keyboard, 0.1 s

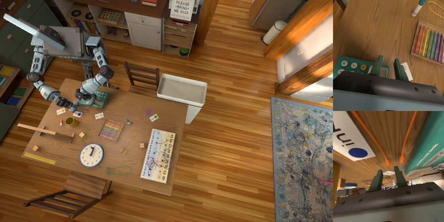R -803 1379 501, 69 71 -15, 21 0 98, 32. L -615 1305 546, 56 82 -12, -19 -1 -98, 32. Base. Camera 1417, 3 94 34, 100 -4 0

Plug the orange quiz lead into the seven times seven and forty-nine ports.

R> d1 f7
